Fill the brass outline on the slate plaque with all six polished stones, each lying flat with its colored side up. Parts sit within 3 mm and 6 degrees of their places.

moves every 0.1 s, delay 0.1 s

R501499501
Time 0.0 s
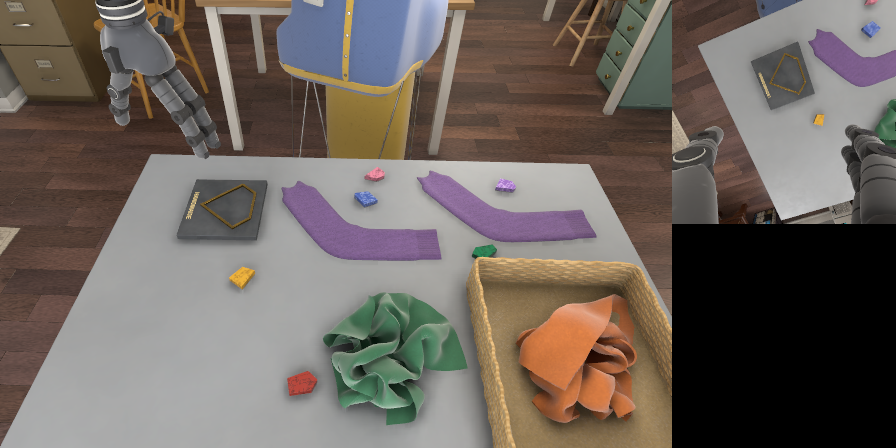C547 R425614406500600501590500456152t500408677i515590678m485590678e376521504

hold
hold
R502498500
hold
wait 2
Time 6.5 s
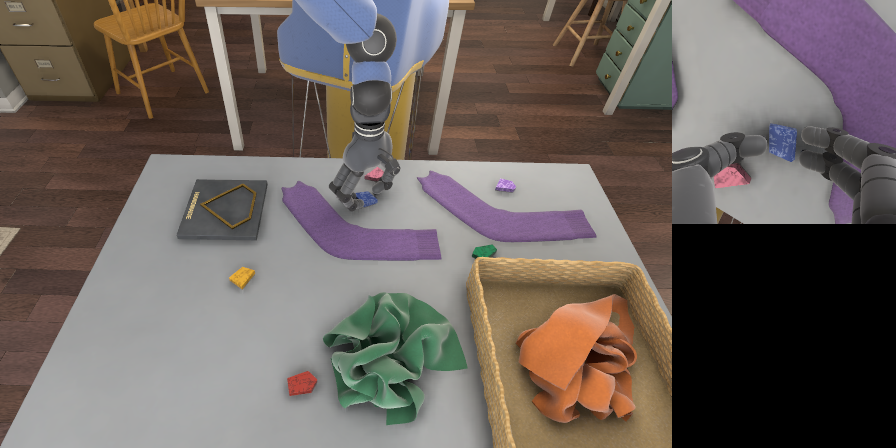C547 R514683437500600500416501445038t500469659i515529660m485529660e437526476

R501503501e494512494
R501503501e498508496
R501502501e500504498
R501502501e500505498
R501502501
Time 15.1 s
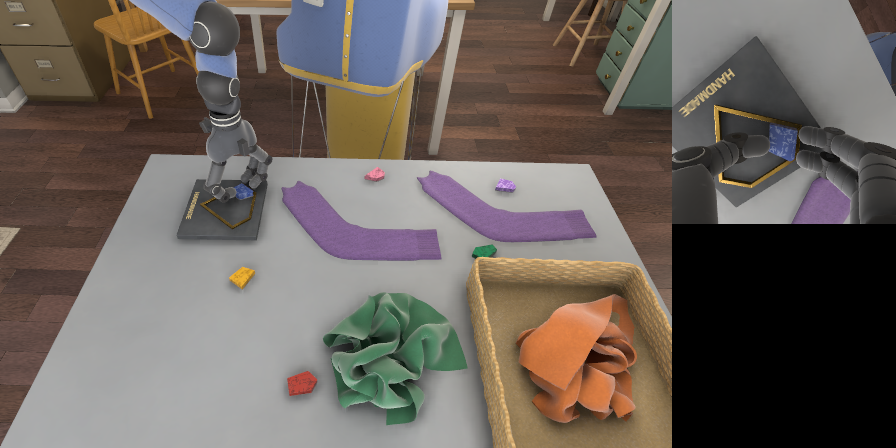C547 R443679440501600500566499575032t500472659i515526661m485526660e362549499

R503476501500497501500t500497500i500503500m500503500
R514469504500489501500e509478503
R527470507500481500500e517476498
R541477510500475500500e524480490
R552486512500471501500e532485482
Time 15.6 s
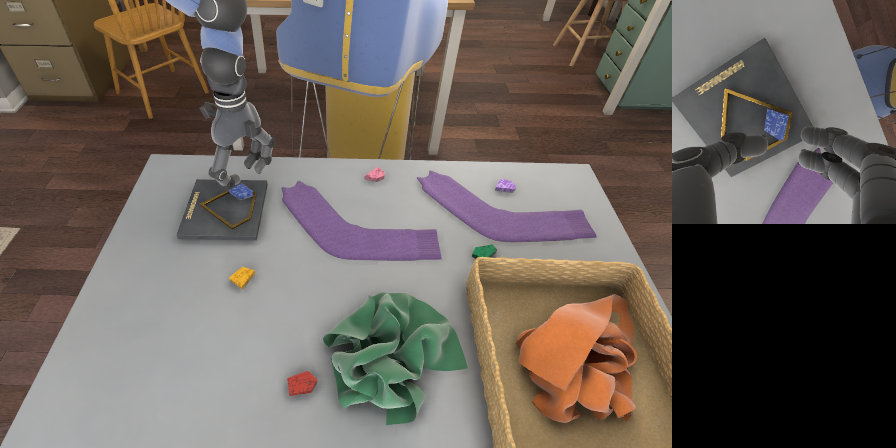C547 R448667442500600500553500585037t500470659i515529661m485529660e366541500

R557494514500470501500e537489478
R558497515500470500500e538492478
R558498515501470499500e539494478
R558499515501470500500
R559499514500471500500
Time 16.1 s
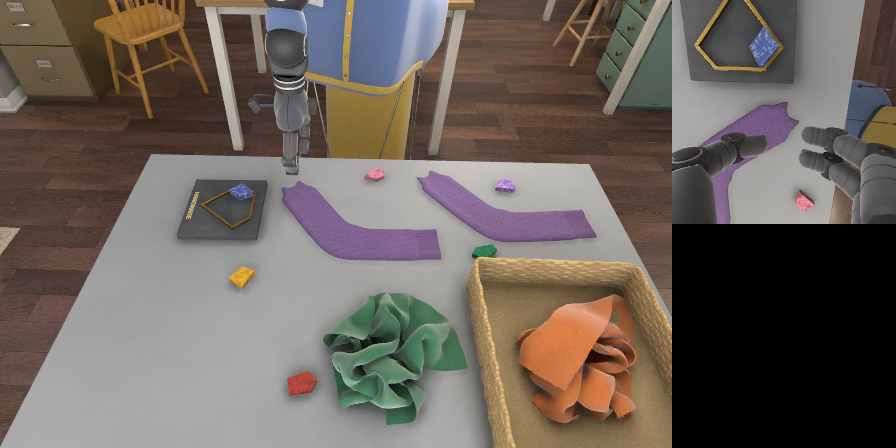C547 R478664449500600500500500600037t500469659i515529661m485529660e387533489

R559499514500471499500
R556500514500471499500
R554502514500472500500e546496485
R550505512500475500500e545497487
R543508510500478499500
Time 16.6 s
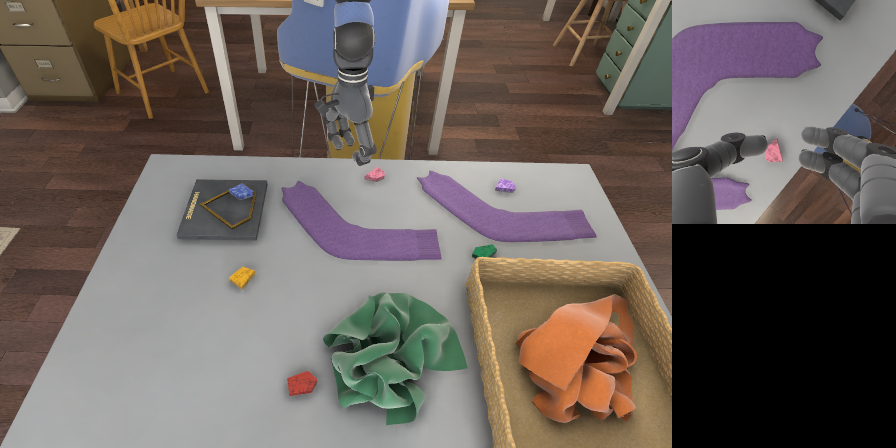C547 R508664456499600500448500585037t500469659i515529661m485529660e413530478

R530515508500484499500
R518520505500491499500
R508521502
R502517501
R500509501
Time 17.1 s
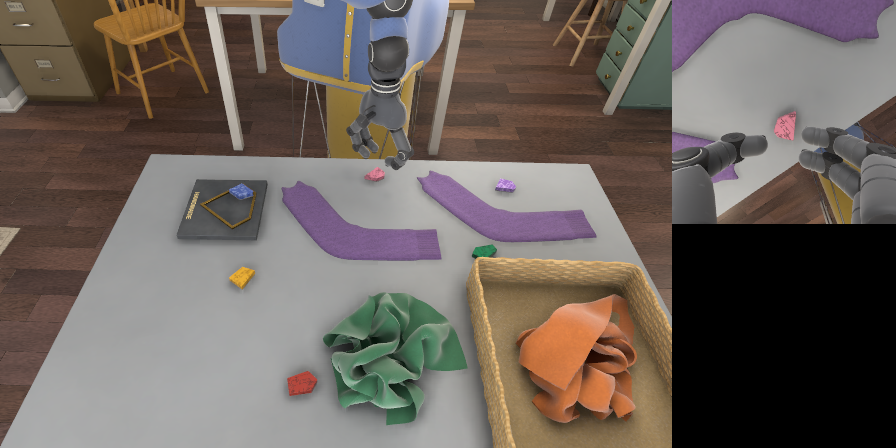C547 R523673459500600500428499570037t500469659i515529661m485529660e428535472

hold
hold
hold
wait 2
R500500501
hold
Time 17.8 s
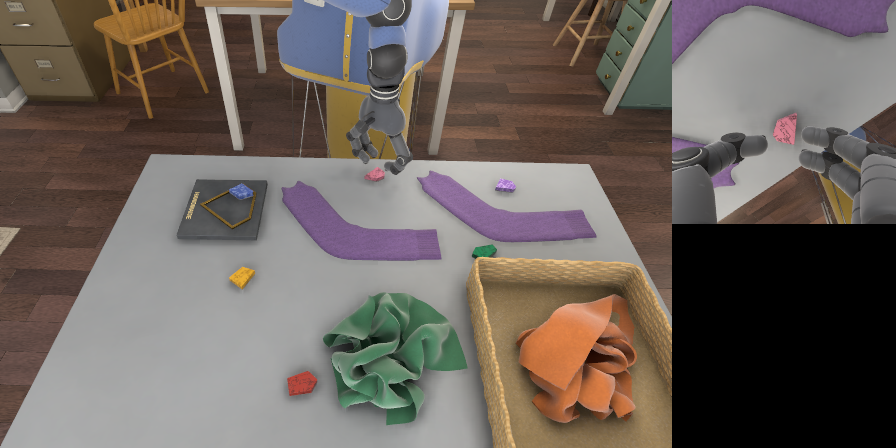C547 R523675459500600500428500570037t500469659i515529661m485529660e428537471

hold
hold
R500504500m500501500
R500509500
R501512501
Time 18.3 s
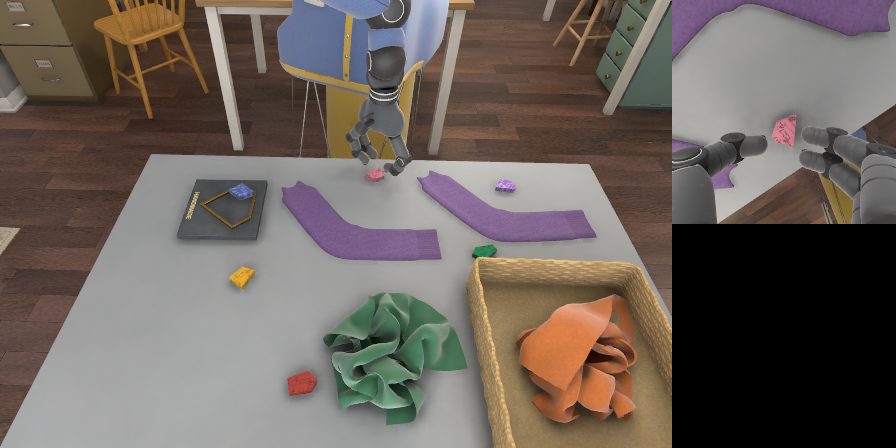C547 R522677459500600500428500570038t500469659i515529661m485529660e427537471

R501512501
R501510501
R501508501
hold
hold
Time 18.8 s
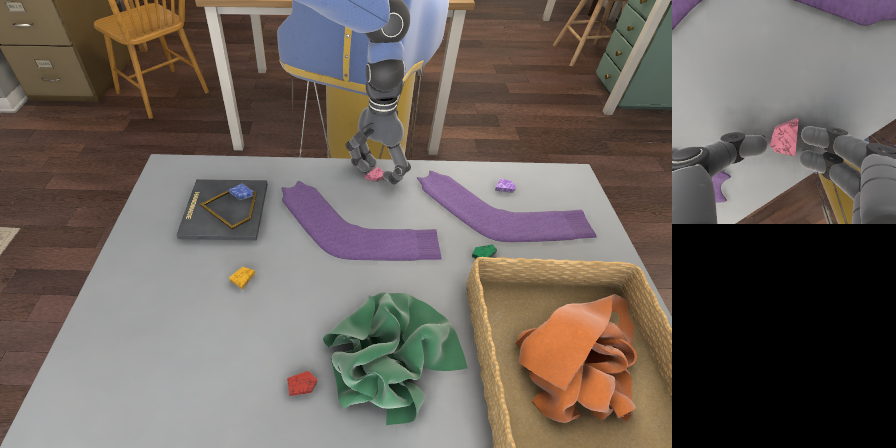C547 R522683459500600500428500570038t500469659i515529661m485530661e428542469

R500499500t500505500i500495500m500495500
Ri500494500
Rt500505500m500494500
Ri500494500m500494500
R501499501t500502500i500494500m500494500
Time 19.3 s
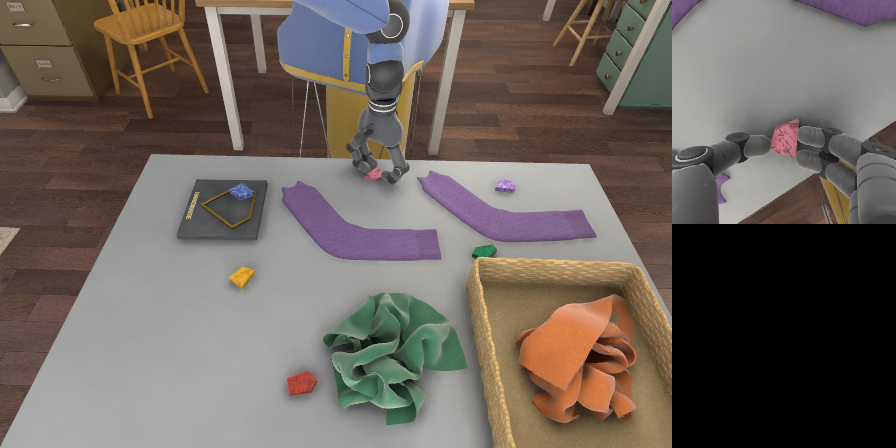C547 R522683459500600500428500570027t500474659i515524661m485524661e428542469

Rt500498499i500499499m500498499
Rt500500498i500499498
Rt500503497i500498498m500498498
Rt500505498i500497499m500498499
hold
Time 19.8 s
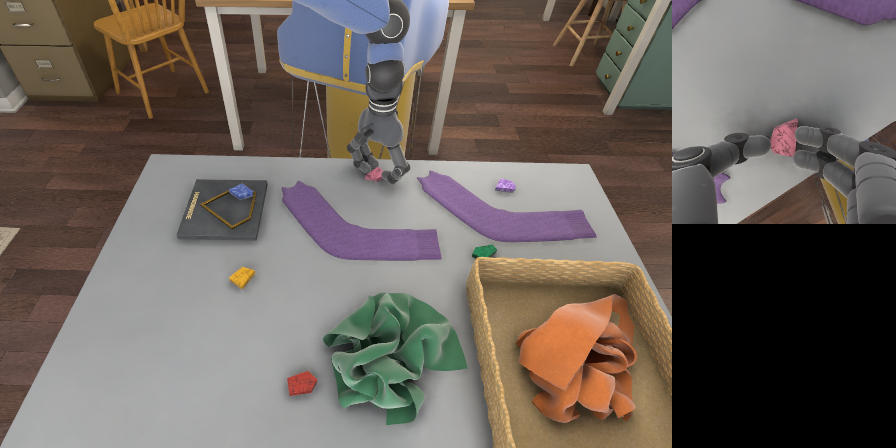C547 R522683459500600500428500570026t500473658i515522660m485522660e428542469

Rt500506499i500495499m500496499
Rt500506498i500495498
hold
R501498501e501497501
R501488501500501500500
R499476500500505500500
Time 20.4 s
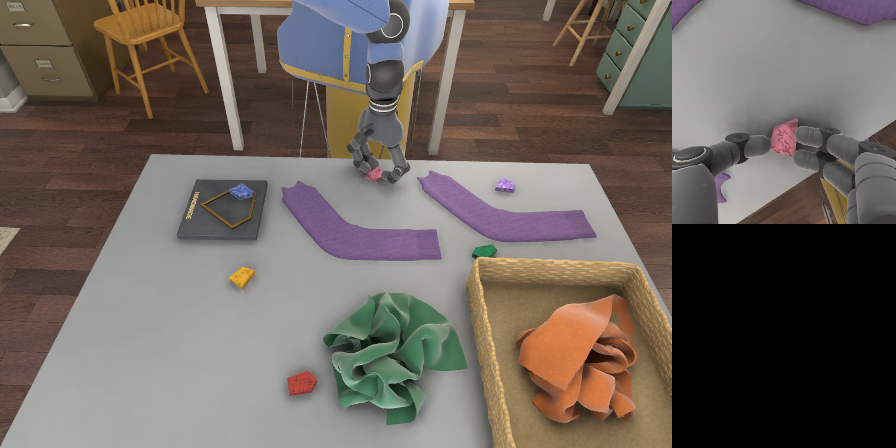C547 R522683459500600500428500570026t500474659i515522660m485522660e429541469

R492467498500518500500
R483463494500531500500
R468468488500540500500
R454477482501545500500e453496516
R447487480501547500500
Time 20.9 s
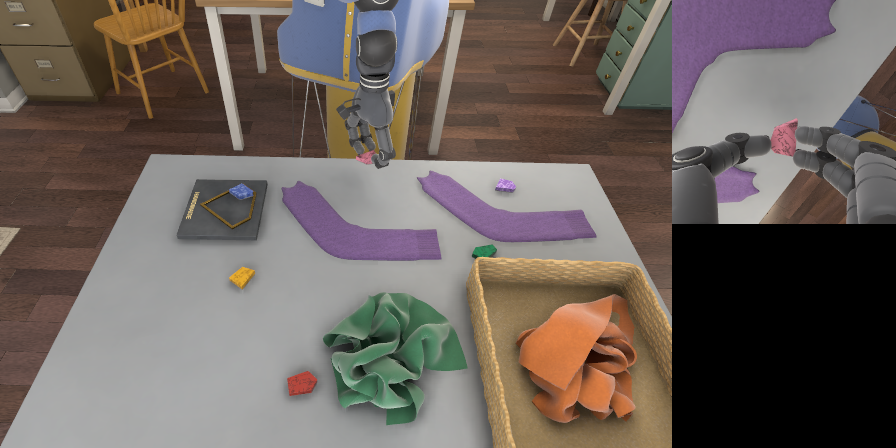C547 R515667456500600499463501593026t500474659i515522660m485522660e417535475

R445494479500547501500
R445498478500547501500
R445499478500547500500
R445500478500547500500e457513517
R445499479500547501500e463511517
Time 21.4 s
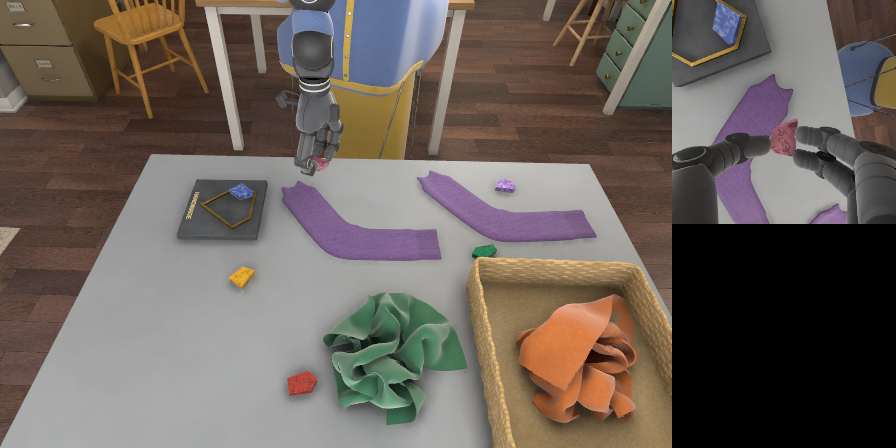C547 R484664445501600500549500587026t500474659i515522660m485522660e389540484

R447499479501546501500e468505518
R449501480500545501500e475497519
R453503481500541501500e478499517
R460506484500535500500e478509512
R470512488500525500500
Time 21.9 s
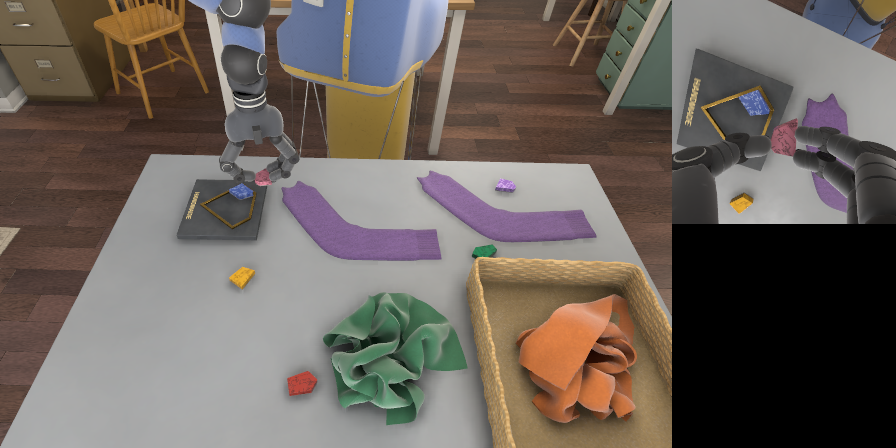C547 R455665433500600501598499521026t500474659i515522660m485522660e373541494

R480518492499515501500
R491520496499506501500
R499516499
R502509501
hold
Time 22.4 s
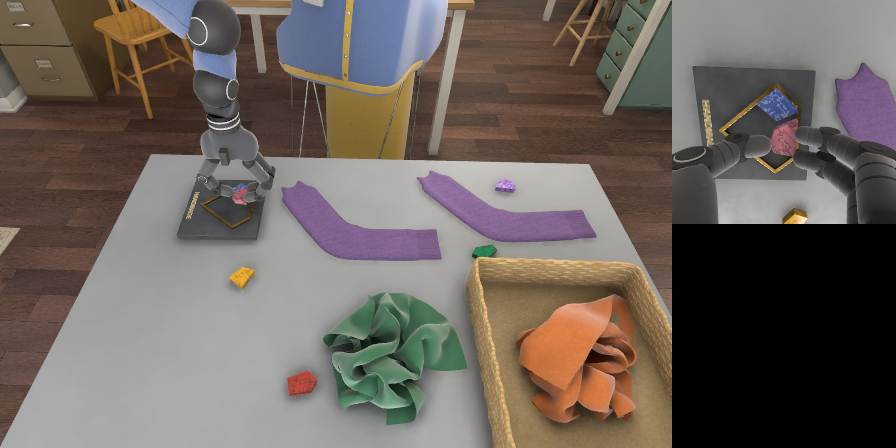C547 R445674429501600501600499494026t500474659i515522660m485522660e367549495

hold
hold
hold
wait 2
R502499500
hold
